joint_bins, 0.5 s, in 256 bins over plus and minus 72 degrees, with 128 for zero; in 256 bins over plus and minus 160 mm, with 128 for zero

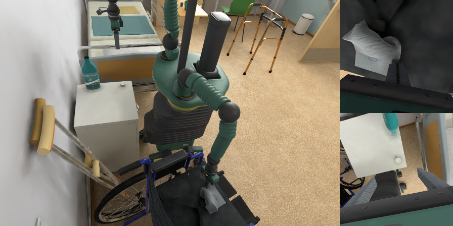R joints -1 0 0 103 0 76 1, 407 -192 1083, 0 0 -100, 0 -100 0, 110. L joints 108 78 5 99 31 -9 -124, -35 594 537, -5 17 -98, 26 -95 -18, 3. Torso joints 574. Base. Camera 420 992 1708, -23 -64 -73, -97 24 10

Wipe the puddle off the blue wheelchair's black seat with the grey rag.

128 128 128 128 128 128 128 255 125 115 125 136 131 133 128 13 128 128 128 128
